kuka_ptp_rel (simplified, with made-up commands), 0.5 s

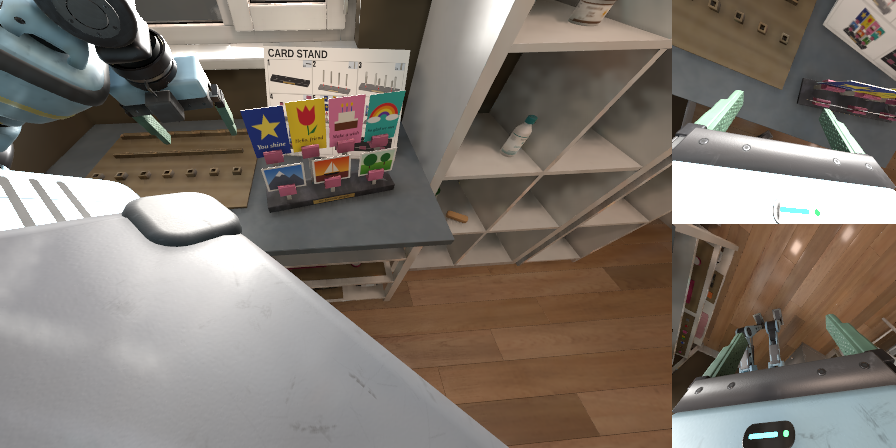R joints 142 62 -80 126 -65 106 -111, 375 -270 287, 1 1 -100, -1 -100 -1, 110. L joints -14 82 76 136 86 -115 85, 334 477 253, 23 29 -93, 78 -62 0, 107. Torso joints 354. Base. Head 38 54. Camera 190 45 485, 46 36 -81, 61 -79 0

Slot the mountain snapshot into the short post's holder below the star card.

R: PTP_REL {A1 0.32, A2 -0.06, A3 0.20, A4 -0.15, A5 0.28, A6 0.25, A7 0.04}
L: PTP_REL {A1 -8.20, A2 -6.13, A3 11.34, A4 -9.28, A5 -4.26, A6 0.01, A7 -17.42}
SET_torso({t1 -2.3})
